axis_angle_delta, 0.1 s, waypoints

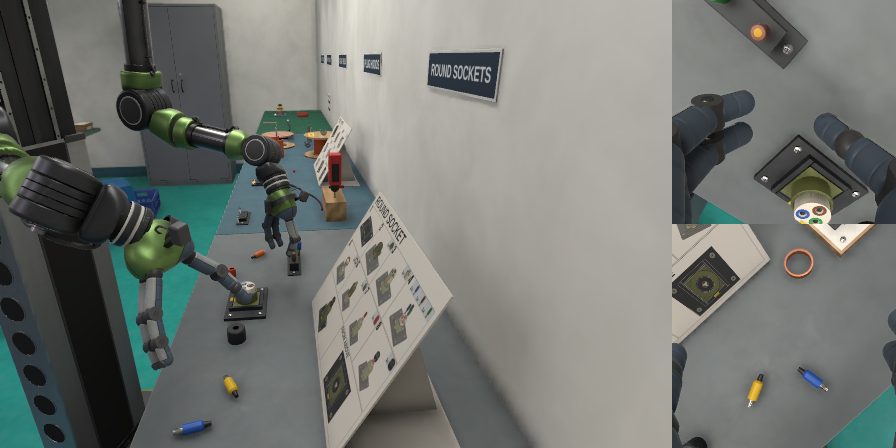R 490 -308 200, 55 -12 -83, -30 -95 -7, 126, tips 0 -75 146, 12 74 147, -12 74 147. L 418 160 93, -5 7 -100, 82 -57 -8, 39, tips 0 29 146, 12 -27 147, -12 -28 147. Base. Camera 777 -728 531, -23 90 -37, 97 24 0

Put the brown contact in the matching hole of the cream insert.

right position: 0.0 0.1 0.0; rotation: 0.43 0.90 -0.08 0.3
left position: 1.3 4.1 -1.0; rotation: 0.33 0.00 0.95 4.5; gripper: 3.8; thumb: 0.0 0.0 0.0; index: 0.0 0.0 0.0; middle: 0.0 0.0 0.0
base: 0.0 0.0 0.0
